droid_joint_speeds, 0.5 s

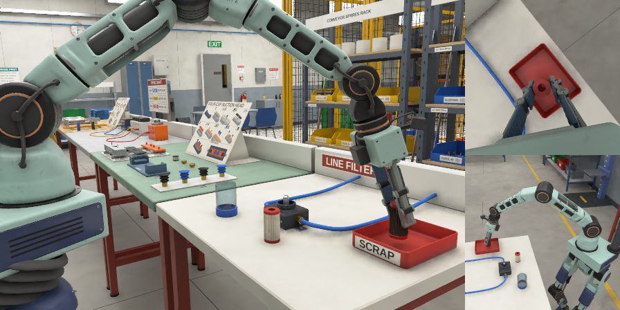R joints 38 50 -17 77 21 36 -14, 493 -514 76, 23 -26 -94, -74 -68 1, 35. Torso joints 389. Base. Camera -289 -665 339, 80 58 -18, 58 -81 -3

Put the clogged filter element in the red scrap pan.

[0.02, 0.06, 0.02, 0.00, 0.02, -0.06, -0.02, 0.79, 0.000, 0.000, 0.000, 0.000]
